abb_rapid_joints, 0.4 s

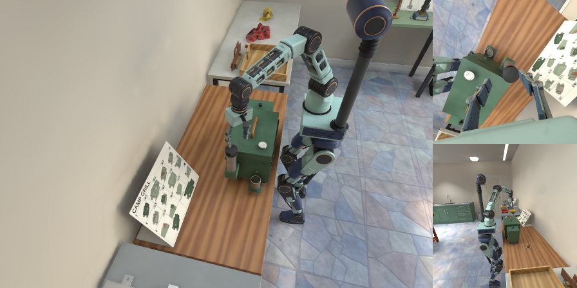R joints -50 29 3 77 -4 74 98, 382 423 388, 4 -2 -100, 70 71 1, 75. Torso joints 397. Base. Camera 216 1275 1304, 20 -65 -74, -97 -25 -5
MoveAbsJ [-49.7,28.6,2.7,77.5,-3.9,73.6,97.9], vmax, fine, tool0;
g_MoveTo 74.7;
Set_torso [396.9];
Set_base [0.0,0.0,0.0];

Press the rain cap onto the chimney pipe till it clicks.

MoveAbsJ [-50.8,26.8,3.0,77.4,-3.8,76.1,99.1], vmax, fine, tool0;
Set_base [0.0,0.1,0.0];
